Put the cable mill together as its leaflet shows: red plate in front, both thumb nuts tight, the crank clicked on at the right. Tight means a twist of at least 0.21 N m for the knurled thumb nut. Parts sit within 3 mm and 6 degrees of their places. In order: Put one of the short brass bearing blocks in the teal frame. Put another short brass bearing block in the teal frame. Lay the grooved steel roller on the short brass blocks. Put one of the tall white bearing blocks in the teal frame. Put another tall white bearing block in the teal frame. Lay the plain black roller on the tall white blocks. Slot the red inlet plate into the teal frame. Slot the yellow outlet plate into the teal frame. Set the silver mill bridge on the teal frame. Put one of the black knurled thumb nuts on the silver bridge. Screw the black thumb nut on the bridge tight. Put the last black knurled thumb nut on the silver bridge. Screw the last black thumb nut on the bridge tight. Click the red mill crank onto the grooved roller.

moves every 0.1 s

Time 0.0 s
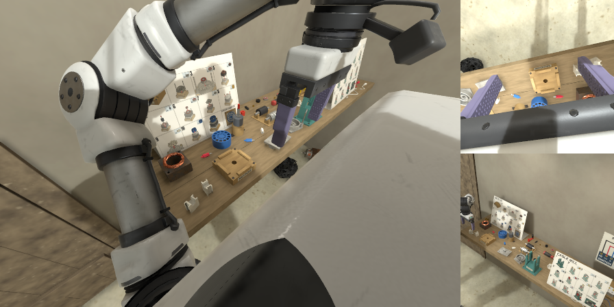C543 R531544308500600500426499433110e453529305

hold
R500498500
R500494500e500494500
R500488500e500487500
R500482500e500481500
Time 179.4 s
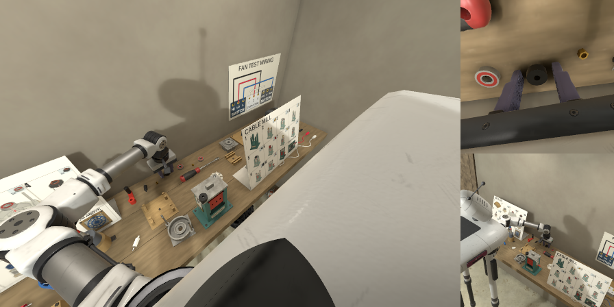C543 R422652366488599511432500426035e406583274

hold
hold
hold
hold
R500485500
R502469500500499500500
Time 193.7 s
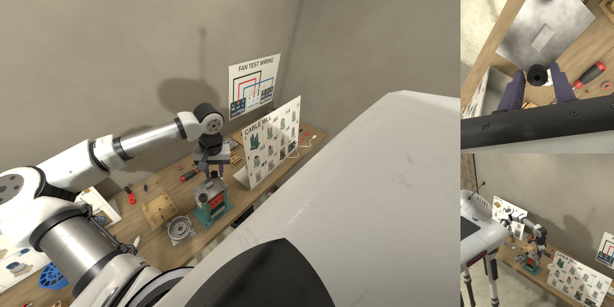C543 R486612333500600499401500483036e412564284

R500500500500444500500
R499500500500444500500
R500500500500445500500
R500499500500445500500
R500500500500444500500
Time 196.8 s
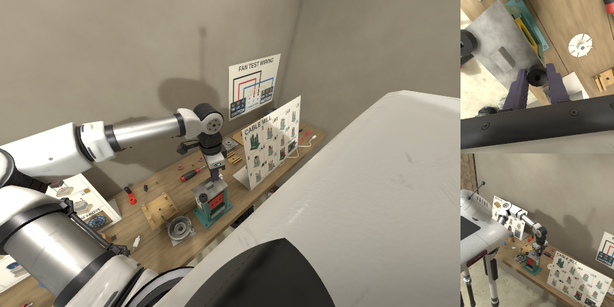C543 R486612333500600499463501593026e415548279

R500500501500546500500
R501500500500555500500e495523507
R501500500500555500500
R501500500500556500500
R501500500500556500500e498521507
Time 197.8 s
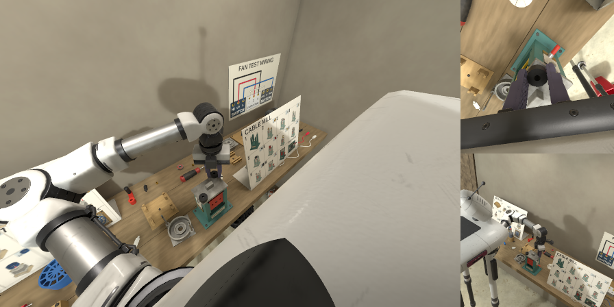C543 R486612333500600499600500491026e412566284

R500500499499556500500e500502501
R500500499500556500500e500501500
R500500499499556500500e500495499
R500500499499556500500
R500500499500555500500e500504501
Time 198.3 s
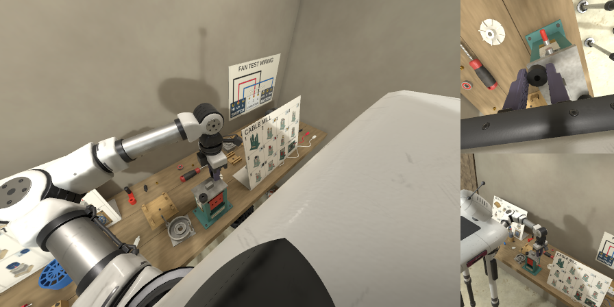C543 R486612333500600499544500410026e412567285

R499500499500555500500e500496498
R499500499500556500500
R499500499500556501500e500504501
R499500500500556501500e500496499
R499500500500556500500
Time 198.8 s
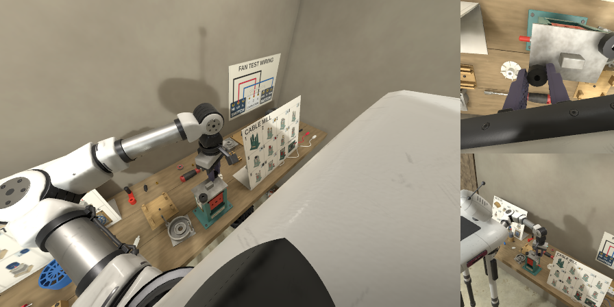C543 R486612333500600500445500416026e412566284

R499500500500555501500e500503501
R499500500500555501500e500496499
R499500500500556500500
R499500500500556500500e501503501
R500500501500555501500e500497500
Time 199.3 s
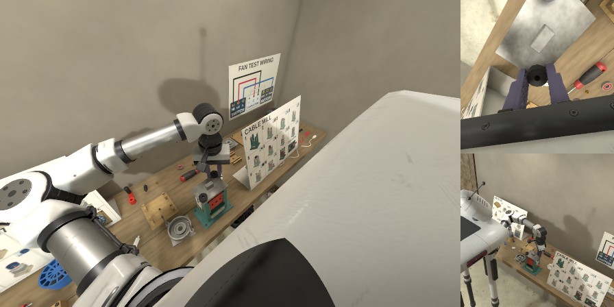C543 R486612333500600500400500504026e412568284

R500500501500555500500e501499501
R500500501500552500510
R500500501500534500500
R500500501500514500500
hold
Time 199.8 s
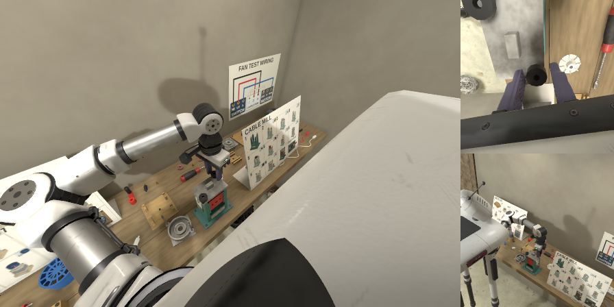C543 R486612334500600500421500561036e412569285

hold
R500500499500500500500
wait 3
R500500500500478500500
R500500500500455500500
R500500500500446500500
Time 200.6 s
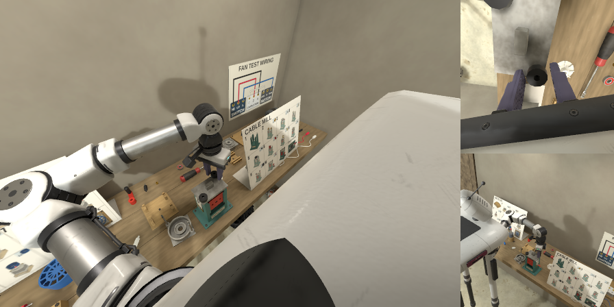C543 R486612333500600500406500533036e412567284

R500500500500445500500
R500500501500445500500
R500500500500445500500
R500500500500445500500
R500500500500445500500
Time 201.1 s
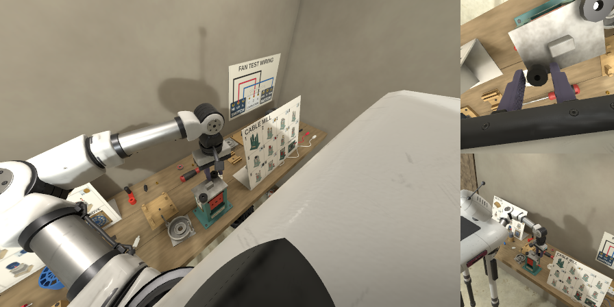C543 R486613333499600499422499437036e413558282

R500499500500446500500e504478494
R500500500500446500500e504482495
R500500500500445500500e501496499
R500500500501445500500
R500500500501445500500e499503500
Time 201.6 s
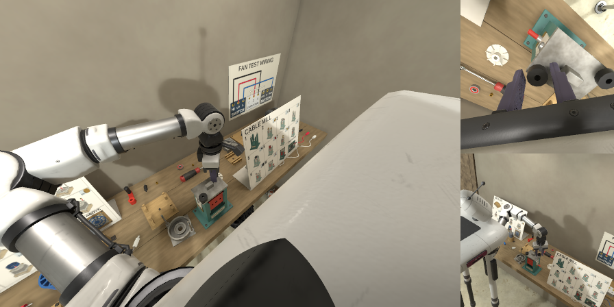C543 R486612333499600499512499401036e415550280

R500500500500445500500
R500500500500446500500e499503501
R500500500500446500500e499502500
R500500500500445500500e500499499
R500500501500445500500e499501500
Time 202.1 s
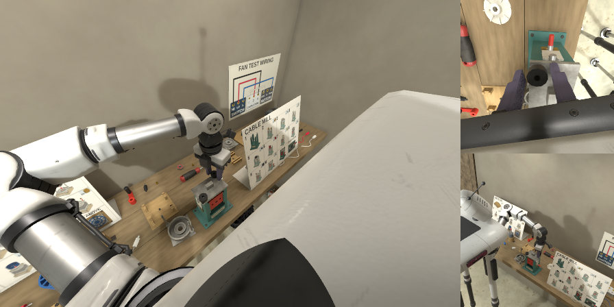C543 R486612333500600498591499458036e415551280

R500500500501445500500e501497499
R500500500501445500500e499503500
R500500500500445500500
R500500500500446500500e500500500
R500500500500446500500e500501500
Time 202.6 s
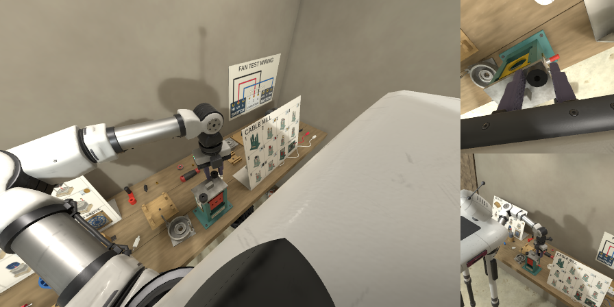C543 R486613334500600499584500555036e414551280

R500500500500445500500e500499499
R500500500500445500500e500501500
R500500500500449500484
R500500500500467500500
R500500500500486500500e501497500
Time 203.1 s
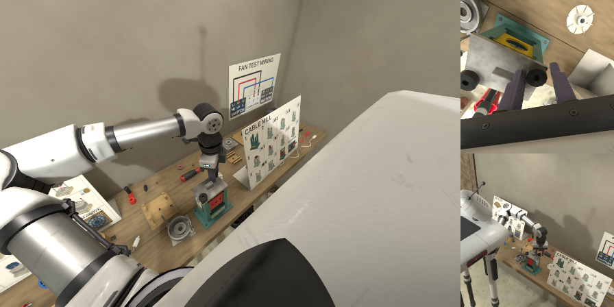C543 R486612334500600500511500599036e415549279

hold
hold
R500500500
R500500500500500500500
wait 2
R500500500500523500500
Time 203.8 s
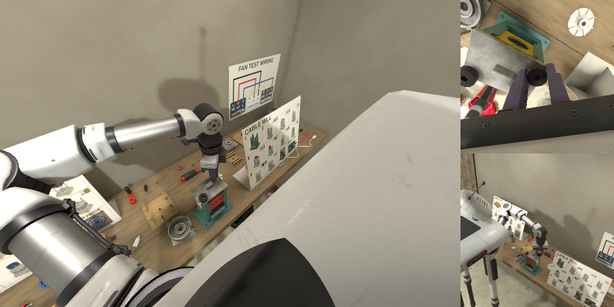C543 R486613333500600499511501599026e415549279

R500500500500546500500
R500500500500555500500e496522507
R501500500500555500500
R501500500500555500500
R501500499500555500500
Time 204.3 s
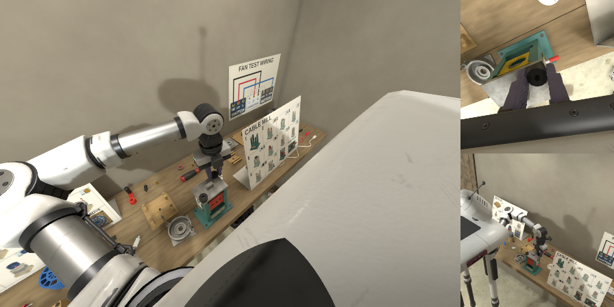C543 R486613333500600499590500544026e413559282

R500500499499555500500e498521506
R500500499499555500500
R500500499499555500500
R500500499500556500500e501504502
R500500499500556500500e501498500
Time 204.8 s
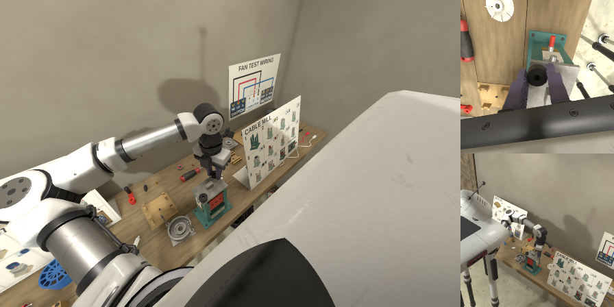C543 R486612333500600499584500446026e412567284

R500500499499555500500
R500500499499555500500e500501501
R500500499500556500500e500497499
R500500499500556500500
R499500499499555500500e500501500
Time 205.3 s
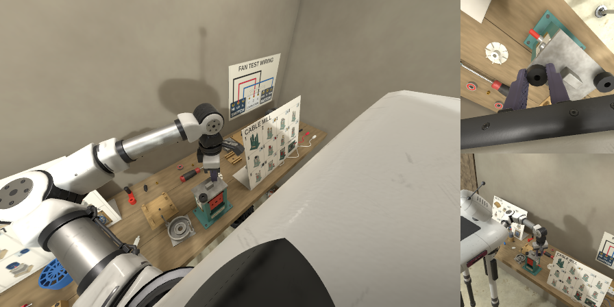C543 R486613333500600499497499400026e412568285

R499500499499555500500e501494499
R499500499500555500500
R499500500500555500500e500502500
R499500500500556501500e500496499
R499500500500556501500
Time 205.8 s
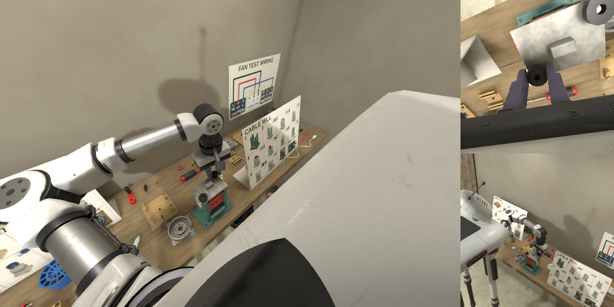C543 R486613333500600500413500450026e412567284

R499500500500555500500e500499499
R499500500499555500500e500496499
R500500500500555501500
R500500500500555501500
R500500500500552500510
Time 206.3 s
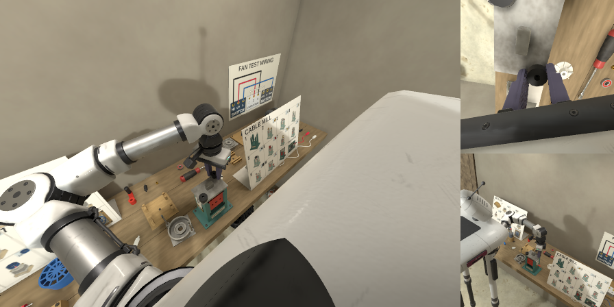C543 R486613333500600500412500547026e412569285

R500500500500534500500
R500500500500514501500
hold
hold
R500500500500500500500
hold
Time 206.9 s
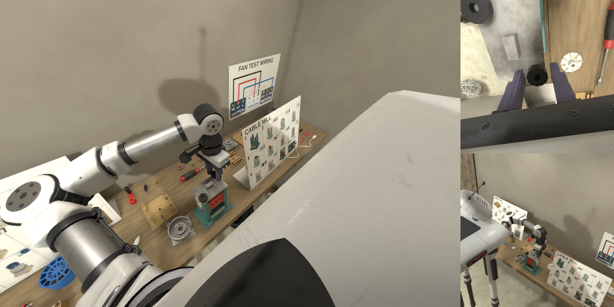C543 R486613333500600500424500565036e412572286

hold
hold
R500500500500477500500
R499500500500454500500
R499500500500445500500
R500500500500445500500
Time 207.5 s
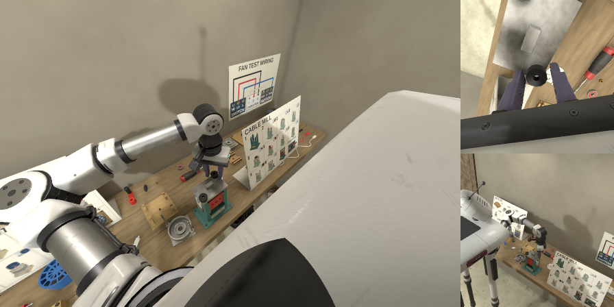C543 R486613333500600500400500508036e412567284

R501500500500445500500
R500500500500444500500
R500500500500444500500
R500500500500445500500
R500500500500445500500
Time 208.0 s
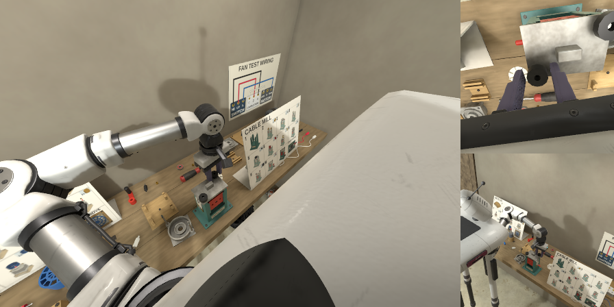C543 R486613333499600499442499419036e413558283

R500500500500445500500
R500500500500444500500
R500499500500444500500e501493497
R500499500501445500500
R500500501501445500500e499501499
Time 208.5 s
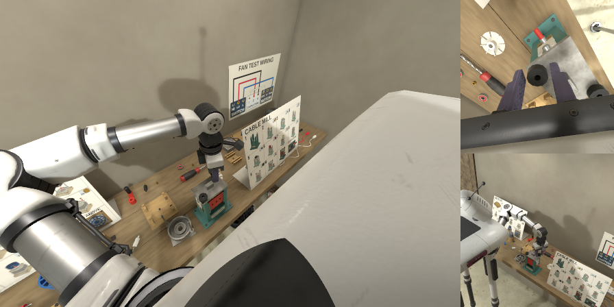C543 R486612333499600499540499408036e415551280

R500500500500445500500e498503500
R500500500500445500500e499499499
R500500500500444500500e499501499
R500500500500444500500
R500500500500445500500e499502500
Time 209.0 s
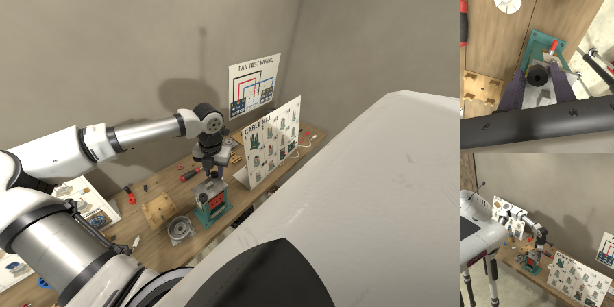C543 R486612334500600498599500486036e415550280

R500500500500445500500e499500499
R500501500500444500500e499502500
R499500500500444501500e499500499
R500500500500445500500e501497499
R500500500500445500500e500499499
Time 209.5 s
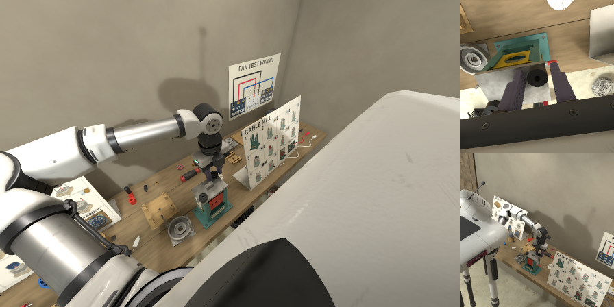C543 R486613334501600499563500578036e414551280

R500500500500444500500e501496499
R500500500500444500500e500501500
R500500500500445500500e501498500
R500500500500449500484
R500500500500466500500
